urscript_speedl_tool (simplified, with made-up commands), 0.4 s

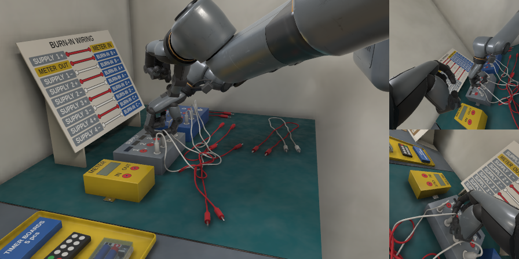R -90 345 872, -5 100 -2, -97 -5 -22, 0, tips 17 37 105, 25 56 108, 6 44 68, -13 40 60. L -58 162 686, -20 89 40, 42 45 -79, 7, tips 17 -30 108, 25 -63 109, 6 -44 75, -13 -40 66. Base. Camera 424, 0 35 94, 100 0 0

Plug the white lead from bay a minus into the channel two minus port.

right: speedl(in_tool([-0.001, -0.001, 0.017, 0.00, 0.00, 0.00]), a=5)
right: rq_move(255)
right: set_thumb([0.003, 0.015, -0.009])
right: set_index([0.000, -0.013, -0.010])
right: set_middle([0.000, 0.003, -0.008])
right: set_ring([0.000, 0.003, -0.006])
left: speedl(in_tool([0.008, 0.005, -0.004, 0.01, -0.01, 0.00]), a=5)
left: rq_move(235)
left: set_thumb([0.000, 0.000, 0.000])
left: set_index([0.000, 0.000, 0.000])
left: set_middle([0.000, 0.000, 0.000])
left: set_ring([0.000, 0.000, 0.000])
set_base([0.000, 0.000, -0.002])
